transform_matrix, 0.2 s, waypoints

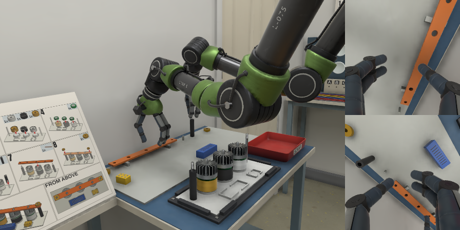R 632 -117 127, -2 1 -100, -81 59 2, 30, tips 0 -24 145, 12 23 146, -12 23 146. L 652 74 71, -5 1 -100, 99 16 -5, 55, tips 0 37 145, 12 -36 147, -12 -36 146. Base. Camera 2 701 375, 64 -73 -24, -75 -66 -4
right matrix: -0.590 -0.807 -0.017 0.632 -0.808 0.590 0.006 -0.117 0.005 0.018 -1.000 0.127; gripper: 0.030; thumb: 0.000 -0.024 0.145; index: 0.012 0.023 0.146; middle: -0.012 0.023 0.146
left matrix: -0.161 0.986 -0.051 0.652 0.987 0.162 0.007 0.074 0.015 -0.049 -0.999 0.071; gripper: 0.055; thumb: 0.000 0.037 0.145; index: 0.012 -0.036 0.147; middle: -0.012 -0.036 0.146
base: 0.000 0.000 0.000

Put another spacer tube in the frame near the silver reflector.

right matrix: -0.631 -0.775 -0.001 0.671 -0.775 0.631 0.004 -0.169 -0.003 0.004 -1.000 0.120
left matrix: -0.031 0.998 -0.048 0.684 1.000 0.031 -0.005 0.033 -0.003 -0.048 -0.999 0.059; thumb: 0.000 0.037 0.146; index: 0.012 -0.036 0.146
